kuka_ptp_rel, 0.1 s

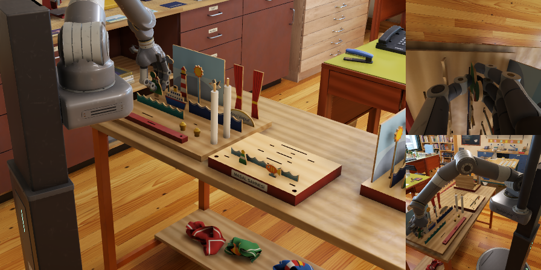R joints -66 62 -21 79 10 38 15, 512 525 83, 20 6 -98, 94 28 21, 0, tips 0 -12 175, 30 10 177, 0 9 178, -30 9 178. Torso joints 872. Base. Camera -412 -1423 917, 45 77 -44, 86 -50 0

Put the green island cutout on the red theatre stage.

PTP_REL {A1 -0.36, A2 -1.32, A3 -0.10, A4 1.54, A5 -0.08, A6 -0.25, A7 0.02}
